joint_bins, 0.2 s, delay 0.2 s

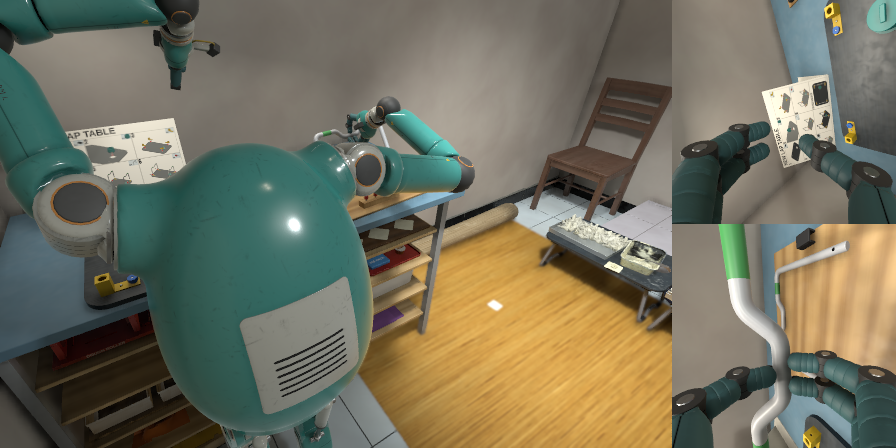R joints -5 71 36 109 -107 58 4, 479 -545 1044, 82 2 -58, -58 -4 -82, 9, tips 0 -15 130, 12 11 131, -12 11 131. L joints 145 48 -69 112 -91 100 -105, 400 -4 1315, 78 -1 -62, -58 34 -74, 27, tips 0 23 145, 12 -21 147, -12 -21 147. Torso joints 465. Base. Camera -547 153 1466, 72 -44 -54, -53 -85 -1

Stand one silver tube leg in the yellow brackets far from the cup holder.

130 107 134 135 124 103 115 0 128 128 128 128 128 128 128 127 128 128 128 128 128 128 128 128 55 128 128 128 128 128 128 128 128 128 128 128 128 128
